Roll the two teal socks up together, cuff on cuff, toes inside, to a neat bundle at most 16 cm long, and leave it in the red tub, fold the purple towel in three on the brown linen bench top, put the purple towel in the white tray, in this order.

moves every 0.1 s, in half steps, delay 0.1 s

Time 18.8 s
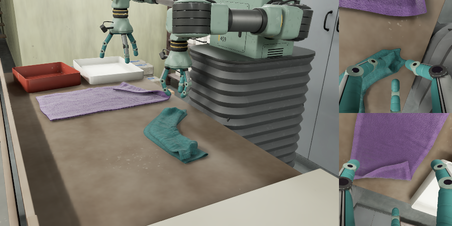C521 R455568579500600499462501592142t500417646i571541647m429541646e469508648 L511591531499600500536500593045t500530647i526485647m474485647e517520462

L502562499
L502548499
L502526499
hold
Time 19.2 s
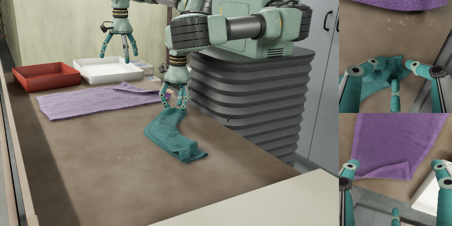C521 R455568579500600499462501592142t500417646i571541647m429541646e469508648 L511603531500600500534500594045t500530647i526485647m474485647e517528463

L503502501
hold
Lm499500501
Lt500497500i497501500m501501501
Lt500495500i496502500m503502501
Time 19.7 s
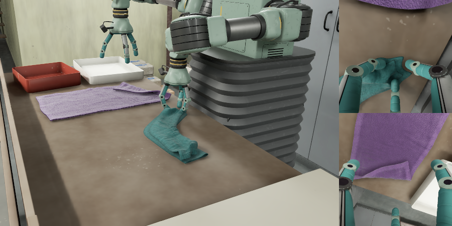C521 R455568579500600499462501592142t500417646i571541647m429541646e469508648 L511604531500600499534501594045t500530647i526485646m474485646e517529463

Lt500495500
L503500501503500501500t500495500i496502500m503502501
Lt500495500i496502500m503502500
Lt500495500i496502500m503502500
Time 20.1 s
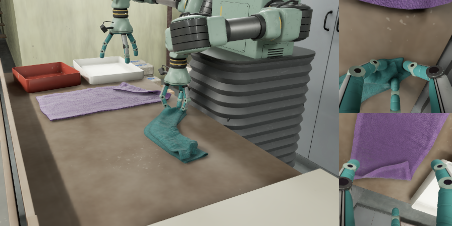C521 R455568579500600499462501592142t500417646i571541647m429541646e469508648 L511604531500600499534501594036t500525647i523487646m477486646e517529463

Lt500495500i496503500m503502500
Lt500495500i496503500m503502501
Lt500495500i496503500
Lt500495500i496502500m502502501
